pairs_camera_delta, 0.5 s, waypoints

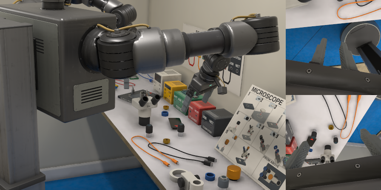R 191 32 1484, -26 76 60, -71 27 -65, 110. L -68 -42 1684, -1 96 28, 5 28 -96, 29. Base. Camera 716, 3 -95 -31

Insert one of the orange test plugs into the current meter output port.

R: position x=+0 y=+0 z=+0 | L: position x=+61 y=+112 z=-102 rotation rx=-1.7 ry=+34.2 rz=+8.2 | base forward=+0 left=+0 turn_left=+0.0
